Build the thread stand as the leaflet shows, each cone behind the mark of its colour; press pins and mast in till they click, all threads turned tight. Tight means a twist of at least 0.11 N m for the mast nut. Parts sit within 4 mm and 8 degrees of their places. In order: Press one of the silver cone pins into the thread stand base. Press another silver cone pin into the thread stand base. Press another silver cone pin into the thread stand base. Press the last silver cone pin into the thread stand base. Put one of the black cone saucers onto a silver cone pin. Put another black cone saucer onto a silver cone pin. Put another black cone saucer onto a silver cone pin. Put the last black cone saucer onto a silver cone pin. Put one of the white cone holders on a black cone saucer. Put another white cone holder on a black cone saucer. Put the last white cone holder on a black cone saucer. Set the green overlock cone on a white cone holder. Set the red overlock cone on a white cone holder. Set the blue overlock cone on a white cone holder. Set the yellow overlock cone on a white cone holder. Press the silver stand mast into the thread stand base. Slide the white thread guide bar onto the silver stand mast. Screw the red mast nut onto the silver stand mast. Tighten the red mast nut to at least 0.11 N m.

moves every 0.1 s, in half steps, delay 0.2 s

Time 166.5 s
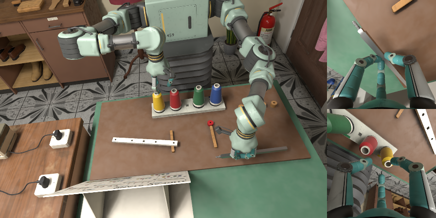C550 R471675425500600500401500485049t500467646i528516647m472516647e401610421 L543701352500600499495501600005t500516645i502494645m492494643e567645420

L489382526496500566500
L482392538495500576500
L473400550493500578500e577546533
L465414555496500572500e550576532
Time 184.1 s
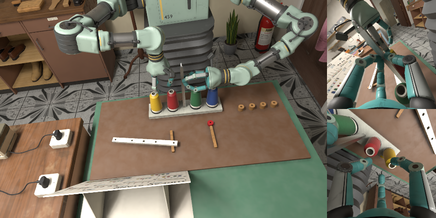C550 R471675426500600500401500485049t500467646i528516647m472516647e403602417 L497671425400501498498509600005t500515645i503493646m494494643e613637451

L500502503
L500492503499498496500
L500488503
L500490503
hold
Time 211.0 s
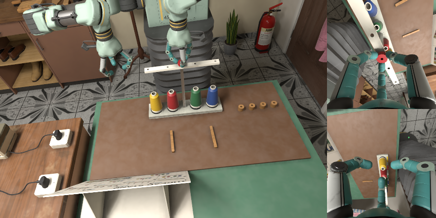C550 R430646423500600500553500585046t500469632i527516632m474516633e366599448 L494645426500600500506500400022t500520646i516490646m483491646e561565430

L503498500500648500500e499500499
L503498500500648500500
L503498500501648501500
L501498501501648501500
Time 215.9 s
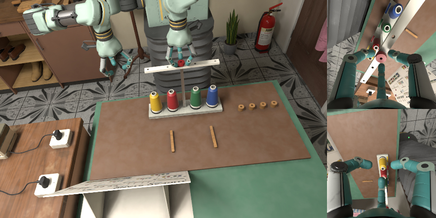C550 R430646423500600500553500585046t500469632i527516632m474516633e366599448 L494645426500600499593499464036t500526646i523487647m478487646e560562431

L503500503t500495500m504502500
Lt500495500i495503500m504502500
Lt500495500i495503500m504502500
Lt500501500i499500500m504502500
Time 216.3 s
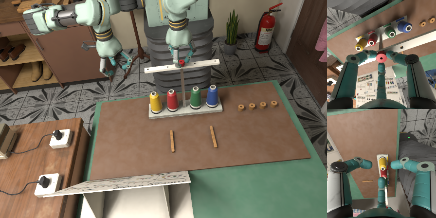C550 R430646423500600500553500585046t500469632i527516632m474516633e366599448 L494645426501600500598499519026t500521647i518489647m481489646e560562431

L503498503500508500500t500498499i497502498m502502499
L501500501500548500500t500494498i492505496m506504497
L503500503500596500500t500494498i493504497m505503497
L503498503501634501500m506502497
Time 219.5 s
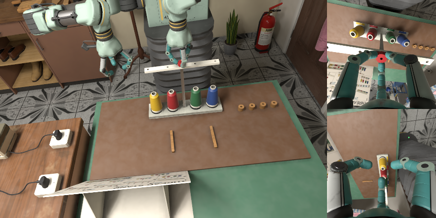C550 R430646423500600500553500585046t500469632i527516632m474516633e366599448 L494646426500600499574500568022t500519646i517491647m483491646e561566429

hold
hold
Lm508502497
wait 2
Lt500497499i496503498m504501499
L503496503500492500500t500501500i499500500m500501500
L503496503500452500500t500502500i501499500m499499500e497496503
L503496503500404500500t500503500i502499500m498499500
L503498503500366500500t500503500i503498500m497498500
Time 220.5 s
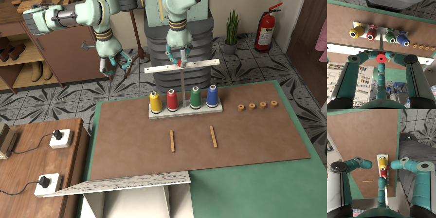C550 R430646423500600500553500585046t500469632i527516632m474516633e366599448 L494646426500600500573500568023t500520646i517490647m483490646e561566429

L503498503500352500500t500503500i503498500m497498500
L503498503500350500500
L501498501500350500500t500502500i502499500m498499500
L501498501500350500500
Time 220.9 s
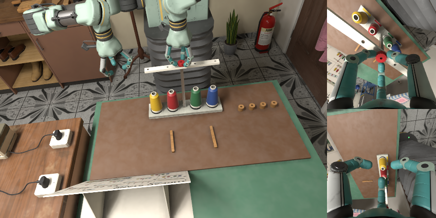C550 R430646423500600500553500585046t500469632i527516632m474516633e366599448 L494645426501600500518500598031t500523646i520488647m480488646e561565430

L500498503500350500500e497496500
L501498504499350499500t500501500
L503496503499350499500m499500500
L503498503499350499500
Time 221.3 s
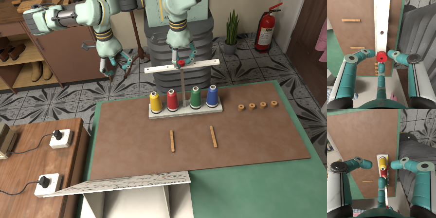C550 R430646423500600500553500585046t500469632i527516632m474516633e366599448 L494646426500600501435499576034t500525646i522487647m478488646e561566430

L503498503499350501500
L503498503499350501500
L503498503499350501500
L501498504500350500500
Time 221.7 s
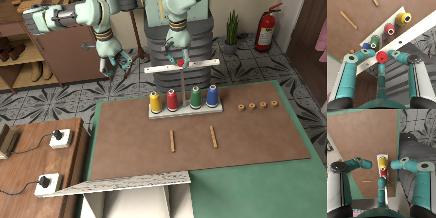C550 R430646423500600500553500585046t500469632i527516632m474516633e366599448 L494645426500600501400500498035t500526646i522487647m478488646e561565430

L501498504500350500500
L501498504500350500500e494496503
L501498501500348500500
L501498501500348500500
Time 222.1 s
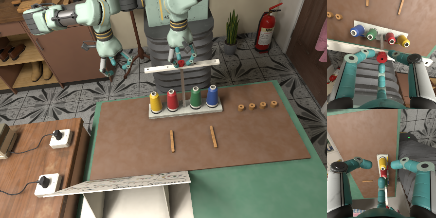C550 R430646423500600500553500585046t500469632i527516632m474516633e366599448 L494645426499600500438500422036t500526646i522487647m478488646e562565430

L503496503500348500500
L503496503500350500500
L503498503500350500500
L503498503500350500500
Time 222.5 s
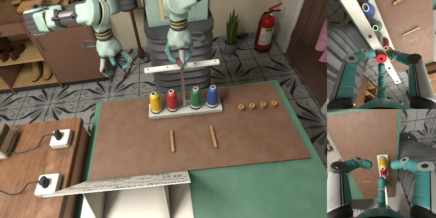C550 R430646423500600500553500585046t500469632i527516632m474516633e366599448 L494645426499600500521500402036t500526646i522487647m478488646e561564431

L503498503500350500500e492492503
L501498504500350500500
L500498503500358500500t500496500i495503499m504502500
L500500503500398500500i494503499
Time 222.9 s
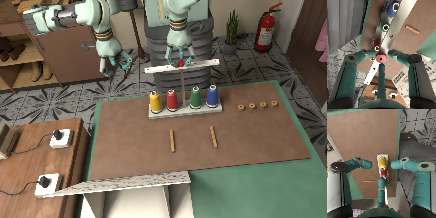C550 R430646423500600500553500585046t500469632i527516632m474516633e366599448 L494645426500600499589500454036t500526646i522487647m478488646e561563431

L501500501500446500500t500495500m504502500
Lt500495500i496502500m504502500
Lt500496500i500499500m504502500
Lt500501500m504502500
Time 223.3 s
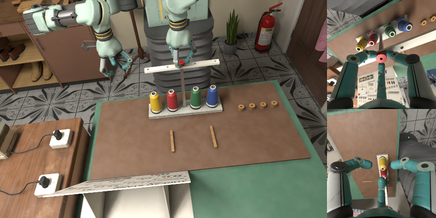C550 R430646423500600500553500585046t500469632i527516632m474516633e366599448 L494646426500600499598500518027t500522646i518490646m481489646e560562432

L503498503500508500500t500498499i496502499m502501499
L503500503500550500500t500494498i491505497m506504497
L503500503500596500500t500495499i493504498m503502498
L503498503500634500500t500496498i494504497m505502497
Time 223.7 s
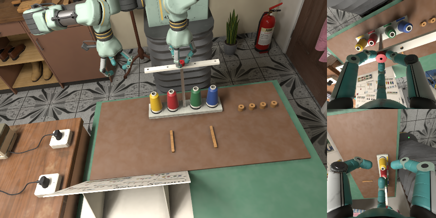C550 R430646423500600500553500585046t500469632i527516632m474516633e366599448 L494646426500600499598500517024t500520647i518490647m483490647e560562432

L503498503500646500500t500495498i494505497m507502497
L503498503500650500500i493506497m508503497
L501498501500650500500t500494498i493507496m509503496
L503498503500652500500
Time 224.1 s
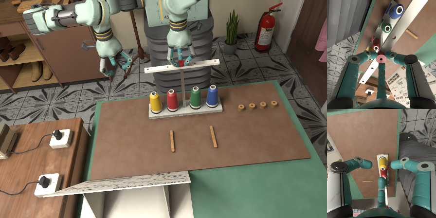C550 R430646423500600500553500585046t500469632i527516632m474516633e366599448 L494646426500600500584500446023t500519646i516490647m483491646e561563431

L503498503500650500500
L503498503500650500500
L503498503500650500500
L503498503500650500500
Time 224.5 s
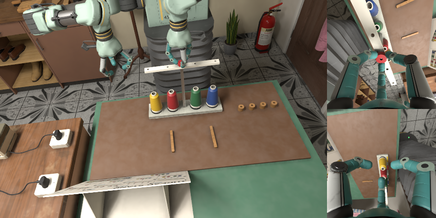C550 R430646423500600500553500585046t500469632i527516632m474516633e366599448 L494646426500600500512500401022t500519646i516490646m483491646e561564430

L503498503501652501500e499502499
L503498503501652501500
L503498503500652500500
L503498503500650500500
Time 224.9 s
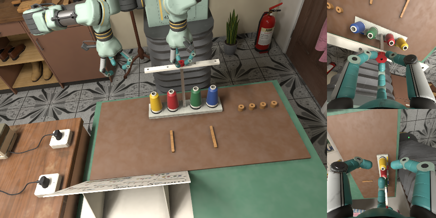C550 R430646423500600500553500585046t500469632i527516632m474516633e366599448 L494646426500600501431500428022t500519647i516490646m483491646e561565430

L503498503500650500500
L503498503500650500500
L503498503500650500500
L503498503500650500500
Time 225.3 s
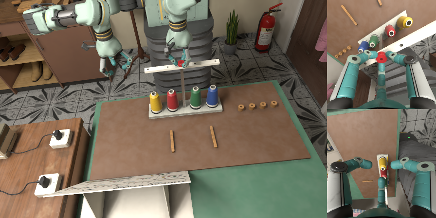C550 R430646423500600500553500585046t500469632i527516632m474516633e366599448 L494646426500600501400500508022t500519647i516491646m483491646e561565430

L503498503500650500500
L503498503501652501500
L504498501501652501500
L504498501500650500500
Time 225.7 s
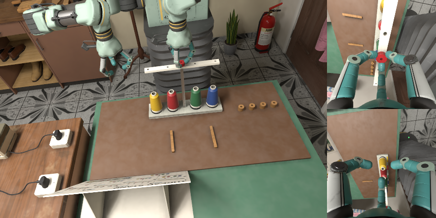C550 R430646423500600500553500585046t500469632i527516632m474516633e366599448 L494646426501600500442500582022t500519647i517491646m483491646e561565429

L503498503500650500500
L503498503500650500500e496496501
L503500503500644500500
L503498503500602500500
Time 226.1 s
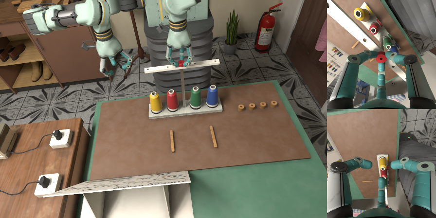C550 R430646423500600500553500585046t500469632i527516632m474516633e366599448 L494646426500600500527500596022t500519647i517491647m484491646e561566429

L503498503500554500500
hold
Lt500496498i495505498m505501499
hold
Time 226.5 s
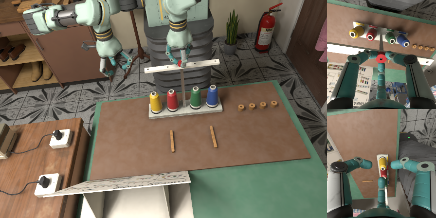C550 R430646423500600500553500585046t500469632i527516632m474516633e366599448 L494646426500600500574500568022t500519647i517491647m484491646e561565430

Li496504498m504501499
Lt500499500i498501499m501501499
L501496501500492500500t500501500i500500499m499500499
L501496501500452500500t500502500i501499499m498499499
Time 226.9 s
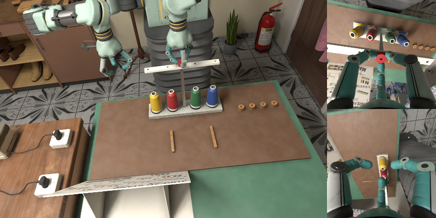C550 R430646423500600500553500585046t500469632i527516632m474516633e366599448 L494646426500600500574500567023t500519646i518491647m484490647e561565430

L501496501500404500500t500503500i502498500m497499500
L503498503497366500500t500504500i503498500m496498500
L503498503499352499500t500504500i503497500
L501498504499350499500t500503500m497498501
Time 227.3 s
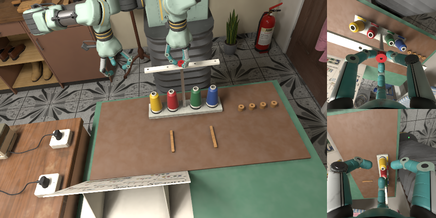C550 R430646423500600500553500585046t500469632i527516632m474516633e366599448 L494646426501600500548499588028t500522647i520489647m481489646e561565430

L501498504500350500500i501499500
L501498504499350501500e499498501
L503498503499350501500
L503496503500350500500
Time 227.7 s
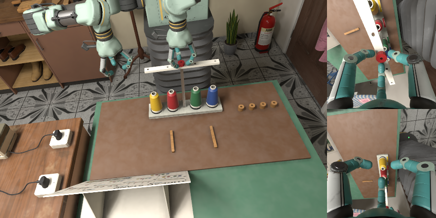C550 R430646423500600500553500585046t500469632i527516632m474516633e366599448 L494646426501600501463500593035t500526647i522487647m478487647e561566429

L503498503500350500500
L501498501500350500500
L501498501499350499500
L503498503499350499500
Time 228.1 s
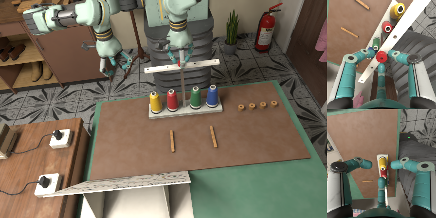C550 R430646423500600500553500585046t500469632i527516632m474516633e366599448 L494646426500600501405500531036t500526647i522487647m478487647e561565430

L503498503499350499500
L503498503500350500500e500496503
L503498503499350501500
L501496504499350501500
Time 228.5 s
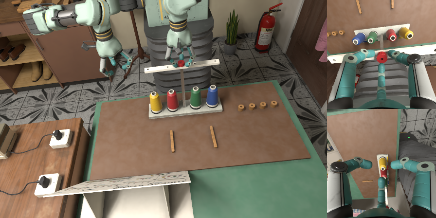C550 R430646423500600500553500585046t500469632i527516632m474516633e366599448 L494646426500600501416500446036t500526647i522487647m478487647e561565430

L501498504500350500500
L503498503500348500500
L501498501500348500500
L501498501499350499500
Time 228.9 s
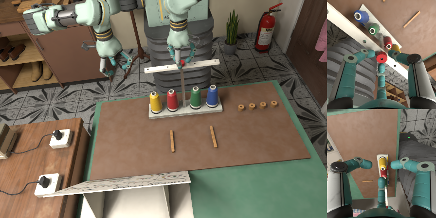C550 R430646423500600500553500585046t500469632i527516632m474516633e366599448 L494646426499600500488500401036t500526647i522487647m478487647e561564431

L500496503500350500500
L503498503500350500500e493492504
L503498503500350500500
L503498503500350500500
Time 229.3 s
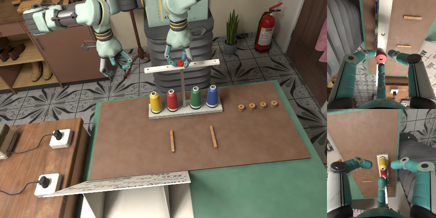C550 R430646423500600500553500585046t500469632i527516632m474516633e366599448 L494646426500600500569500428036t500526647i522487647m478487647e561563431

L501498504500358500500t500495500i497502500m504503500
L501498504500398500500i496503500m505503500
L503500503500446500500t500495500i496503500m505503500
Lt500495500i496502500m505503500
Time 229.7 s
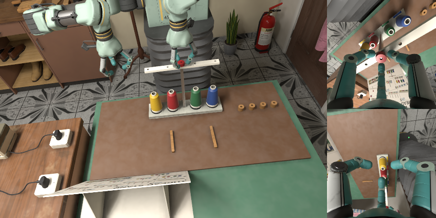C550 R430646423500600500553500585046t500469632i527516632m474516633e366599448 L494646426500600500600500505032t500523647i521488647m479488647e560562432

Lt500495500i495502500m503502500
Lt500497500i499500500m501500499
L503500503500508500500t500497498i495503497m506504497
L501500501500548500500t500494497i491505495m510506495
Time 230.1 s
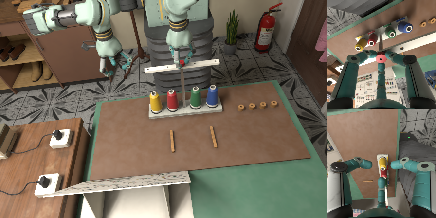C550 R430646423500600500553500585046t500469632i527516632m474516633e366599448 L494646426500600500598500519024t500519647i518490647m483490648e560562432

L501500501500596500500t500494497
L501498501500634500500
L503498503500648500500
L503498503500650500500
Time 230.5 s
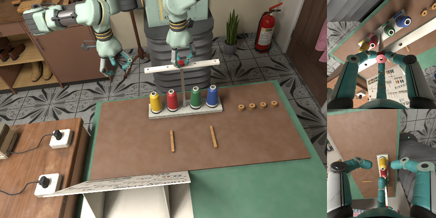C550 R430646423500600500553500585046t500469632i527516632m474516633e366599448 L494646426500600500599500487022t500518647i518490646m483491647e560562431

L503498503500650500500
L503498503500650500500
L503498503500650500500
L503498503501652501500
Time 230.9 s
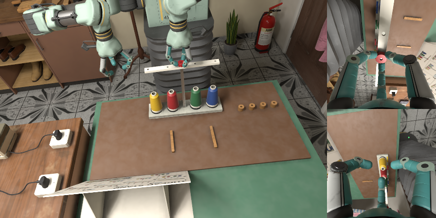C550 R430646423500600500553500585046t500469632i527516632m474516633e366599448 L494646426500600500553500415022t500518646i517490646m483491647e561563431

L503498503501652501500e500502497
L503498503500650500500
L503498503500650500500i493506497m511503496
L503498503500650500500
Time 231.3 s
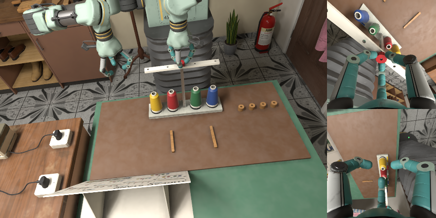C550 R430646423500600500553500585046t500469632i527516632m474516633e366599448 L494646426499600501468500405022t500518647i517490646m483491647e561565430

L503498503500650500500
L503498503500650500500
L503500503500650500500
L503500503501652501500
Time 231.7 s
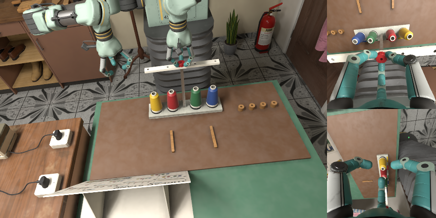C550 R430646423500600500553500585046t500469632i527516632m474516633e366599448 L494646426500600501407500464022t500519647i518491646m483491647e561565430

L503498503501652501500
L504498501501652501500
L503498503500650500500
L503500503499650501500
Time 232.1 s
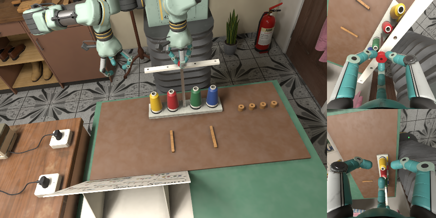C550 R430646423500600500553500585046t500469632i527516632m474516633e366599448 L494646426500600501413500550022t500519647i518491646m484491647e561565429

L503500503499650501500t500493497i491503496m509504496
L503498503500650500500
L503498503500650500500
L501498501500650500500e496498501
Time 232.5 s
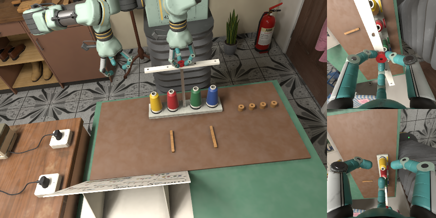C550 R430646423500600500553500585046t500469632i527516632m474516633e366599448 L494646426500600500483500599022t500519646i518491646m484491647e561566429

L501500501500644500500
L503498503500602500500
L503498503500554500500
hold
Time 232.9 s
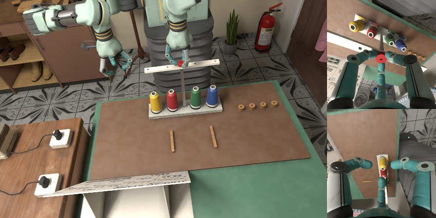C550 R430646423500600500553500585046t500469632i527516632m474516633e366599448 L494646426500600500564500577022t500518646i518490646m484491647e561565429

hold
L503498503500500500500
Lt500495498i494504498m507503497
Lt500498499i498501499m502501499
L501496501500492500500t500501500i501500500m499500500
L501496501500452500500t500502500i502499500m498499500
L501496501500404500500t500503500i503498500m497499500
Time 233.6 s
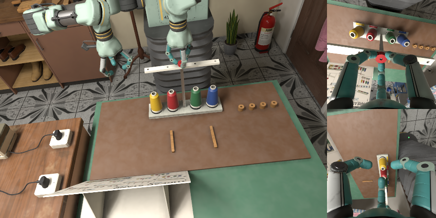C550 R430646423500600500553500585046t500469632i527516632m474516633e366599448 L494646426500600500574500567023t500518646i518490647m483490647e561565430

L503498503500366500500t500504500i503498500m496498500
L503498503500352500500t500505500i503498500m496497500
L501498504500350500500i501499500
L501498504500350500500e499496501
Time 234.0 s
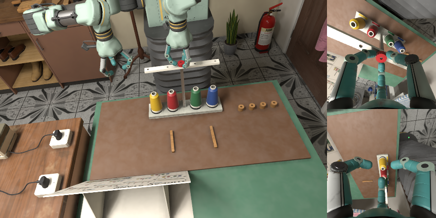C550 R430646423500600500553500585046t500469632i527516632m474516633e366599448 L494646426501600500539500592030t500522647i521488647m480489647e561566429

L501498504499350499500
L503498503499350499500
L501498501499350499500
L501498501499350501500
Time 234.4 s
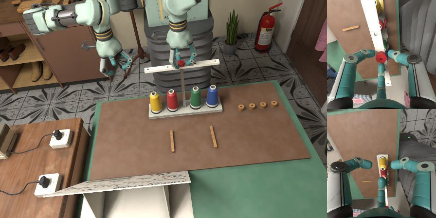C550 R430646423500600500553500585046t500469632i527516632m474516633e366599448 L494646426500600501454500589036t500526647i522487647m478487647e561565430

L503498503499350501500
L503498503499350501500
L503498503500350500500
L503498503500350500500
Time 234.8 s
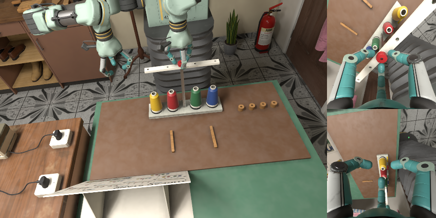C550 R430646423500600500553500585046t500469632i527516632m474516633e366599448 L494646426500600501402500521036t500526647i522487647m478487647e561565430

L503496503500350500500e497496503
L503496503500350500500
L501496501499348499500
L501498504500348500500
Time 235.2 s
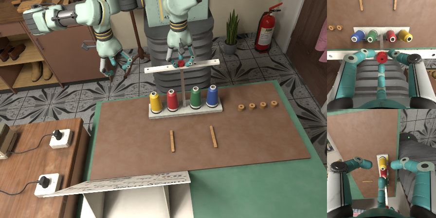C550 R430646423500600500553500585046t500469632i527516632m474516633e366599448 L494646426499600501422500438036t500526647i522487647m478487647e561565430

L501498504500348500500
L501498504500350500500
L501498501500350500500
L501498501500350500500e492492503
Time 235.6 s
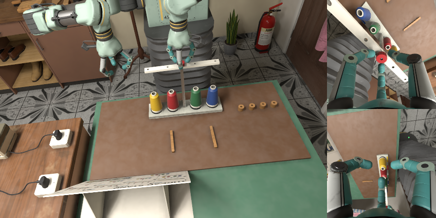C550 R430646423500600500553500585046t500469632i527516632m474516633e366599448 L494646426499600500499500400036t500526647i522487647m478487647e561564431

L501498501500350500500
L503498503500350500500
L503498503500350500500
L503498503500358500500t500496500i496502500m504503500
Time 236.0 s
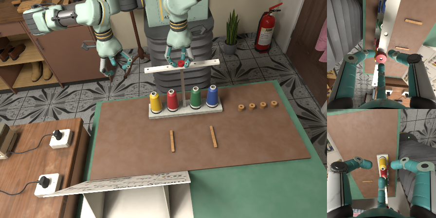C550 R430646423500600500553500585046t500469632i527516632m474516633e366599448 L494646426499600500577500436036t500526647i522487647m478487647e560562431

L503500503500398500500t500495500m505503500
L501500504500446500500t500495500i495503500m505503500
Lt500495500i495503500m505503499
Lt500495500i495503500m505503500
